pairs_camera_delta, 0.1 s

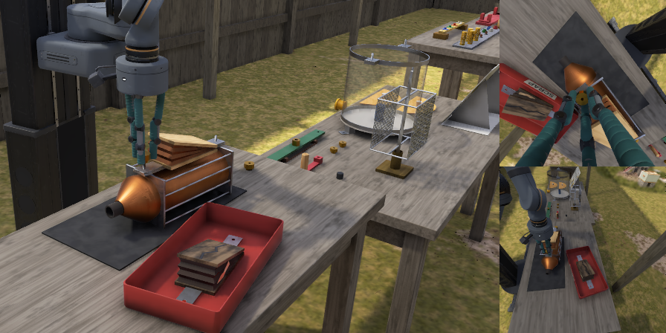R -220 -27 1212, -6 91 41, -83 -27 48, 25. Base. Camera 638, 6 -91 -40

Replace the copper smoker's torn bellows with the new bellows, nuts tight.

position x=+0 y=+2 z=+1 grip=-9 | base forward=+0 left=+0 turn_left=+0.0
